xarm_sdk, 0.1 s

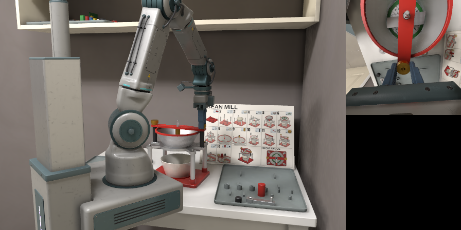R 438 102 232, 0 0 -100, 79 61 0, 28. Base. Camera -402 -861 495, 58 80 -17, 81 -59 0
arm.set_servo_cartesian([437.7, 102.0, 232.5, 179.9, 0.2, 127.8])
arm.set_gripper_position(220)
base.move(0.0, 0.0, 0.0)

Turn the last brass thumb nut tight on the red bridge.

arm.set_servo_cartesian([437.6, 102.1, 232.5, 179.9, 0.2, 97.8])
arm.set_gripper_position(150)
base.move(0.0, 0.1, 0.0)
